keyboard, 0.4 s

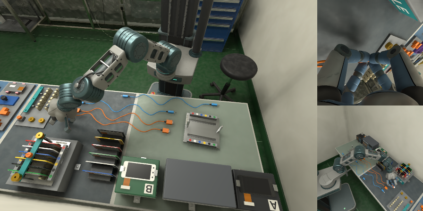R -464 634 350, -61 78 13, -71 -61 35, 3, tips 0 -13 151, 8 0 150, 0 10 151, -23 0 157. Base. Camera 689, 0 84 54, 100 0 0

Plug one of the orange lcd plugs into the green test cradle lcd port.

> f18 s2 i5 q2 j1 x3 thumb 0 -4 3 index 7 0 6 middle 0 7 6 ring -8 0 6
